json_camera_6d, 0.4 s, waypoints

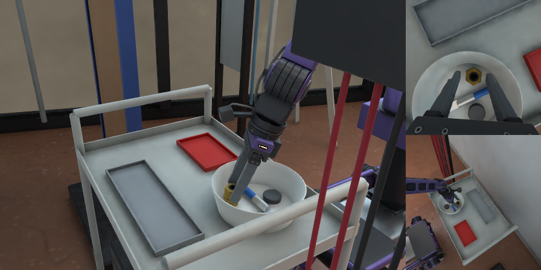R 65 108 749, -34 83 44, 1 -47 88, 50. Camera 1273, 1 -88 -47
{"arm": {"position": [0.065, 0.108, 0.749], "rotation": [-0.939, -0.309, -0.150, 0.012, -0.466, 0.885], "gripper": 0.050}}

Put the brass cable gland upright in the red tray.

{"arm": {"position": [0.065, 0.111, 0.751], "rotation": [-0.936, -0.316, -0.153, 0.013, -0.466, 0.885], "gripper": 0.010}}
